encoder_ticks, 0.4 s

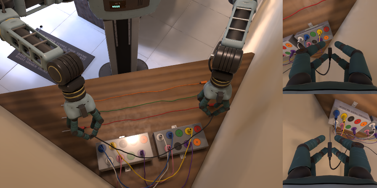R joints 118 45 -111 90 -92 64 116, 630 -220 264, 54 5 -84, -30 94 -14, 21, tips 19 -19 131, 19 19 131, -19 11 129, -19 -12 130. L joints 118 31 -117 74 -77 73 109, 628 206 233, 31 4 -95, 31 94 14, 21, tips 19 19 131, 19 -18 131, -19 -11 129, -19 12 129. Torso joints 740. Base. Camera 819 -126 906, -40 13 -91, 22 98 5
3395,2564,789,3076,1006,2776,3373,21,19,-19,131,19,19,131,-19,11,129,-19,-12,130,3390,2403,715,2889,1172,2876,3292,21,19,19,131,19,-18,131,-19,-11,129,-19,12,129,740,0,0,2048

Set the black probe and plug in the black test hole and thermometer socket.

3294,2398,813,2856,947,2635,3498,21,19,-19,131,19,19,131,-19,-9,119,-19,8,119,3265,2222,763,2575,1188,2769,3307,21,19,19,131,19,-19,131,-19,9,118,-19,-9,119,740,0,0,2048
